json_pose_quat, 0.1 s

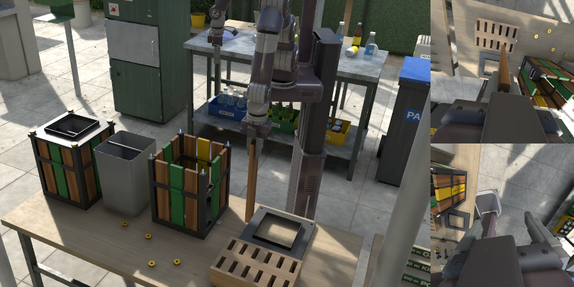R 301 -282 618, 0 0 -100, 0 -100 0, 94. L 182 500 559, 0 1 -100, 90 -44 -1, 20. Base. Camera 347 1718 1323, -2 -86 -51, -100 1 2
{"right": {"position": [0.301, -0.282, 0.618], "rotation": [0.001, 1.000, 0.000, -0.001], "gripper": 0.094}, "left": {"position": [0.182, 0.500, 0.559], "rotation": [0.004, -0.850, -0.527, -0.001], "gripper": 0.020}, "base": [0.000, 0.000, 0.000]}

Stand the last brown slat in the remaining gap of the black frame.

{"right": {"position": [0.301, -0.283, 0.618], "rotation": [0.000, 1.000, 0.000, -0.001]}, "left": {"position": [0.214, 0.456, 0.557], "rotation": [0.000, -0.850, -0.526, 0.000], "gripper": 0.000}}
